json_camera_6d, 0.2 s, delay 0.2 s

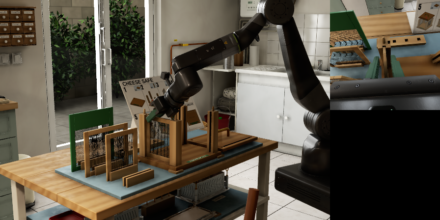R -43 28 1600, -55 53 65, 69 -15 71, 25. Base. Camera 535, 0 -98 -20
{"arm": {"position": [-0.043, 0.028, 1.600], "rotation": [-0.470, -0.836, 0.283, 0.691, -0.149, 0.707], "gripper": 0.025}, "base": [0.000, 0.000, 0.000]}

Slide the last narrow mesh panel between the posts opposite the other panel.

{"arm": {"position": [-0.038, 0.000, 1.585], "rotation": [-0.476, -0.842, 0.253, 0.659, -0.151, 0.737], "gripper": 0.035}, "base": [0.000, 0.000, 0.000]}
